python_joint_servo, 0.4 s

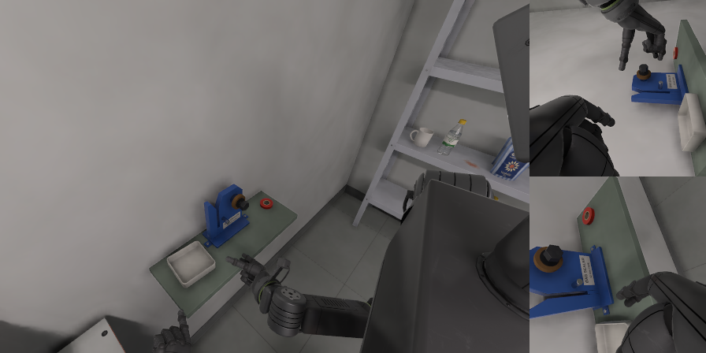R joints -16 -3 -40 118 114 74 14, 417 -82 139, 100 -1 0, -1 -64 -77, 81, tips 13 -11 103, 20 89 104, 5 90 105, -9 34 55, -18 32 50. L joints -10 56 -28 121 -18 9 12, 426 144 145, 82 -29 -50, 0 86 -50, 60, tips 13 11 103, 13 -89 104, 5 -36 63, -9 -34 55, -18 -32 50. Torso joints 791. Base. Camera 201 216 715, 37 -69 -62, -85 -52 7
right.servo_j([-0.277, -0.046, -0.692, 2.053, 1.984, 1.283, 0.252])
right.gripper.move(0.081)
right.move_thumb(0.013, -0.011, 0.103)
right.move_index(0.020, 0.089, 0.104)
right.move_middle(0.005, 0.090, 0.105)
right.move_ring(-0.009, 0.034, 0.055)
right.move_little(-0.018, 0.032, 0.050)
left.servo_j([-0.168, 0.977, -0.493, 2.113, -0.316, 0.151, 0.213])
left.gripper.move(0.060)
left.move_thumb(0.013, 0.011, 0.103)
left.move_index(0.013, -0.089, 0.104)
left.move_middle(0.005, -0.036, 0.063)
left.move_ring(-0.009, -0.034, 0.055)
left.move_little(-0.018, -0.032, 0.050)
torso.move(0.791)
base.move(0.000, 0.000, 0.000)

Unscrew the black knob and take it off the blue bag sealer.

right.servo_j([-0.281, -0.034, -0.682, 2.064, 1.999, 1.277, 0.252])
right.move_thumb(0.013, -0.010, 0.103)
right.move_ring(-0.009, 0.034, 0.056)
left.servo_j([-0.147, 0.975, -0.518, 2.119, -0.322, 0.129, 0.215])
left.gripper.move(0.061)
left.move_thumb(0.013, 0.010, 0.103)
left.move_index(0.014, -0.089, 0.104)
left.move_ring(-0.009, -0.034, 0.056)
base.move(0.016, -0.038, -0.081)
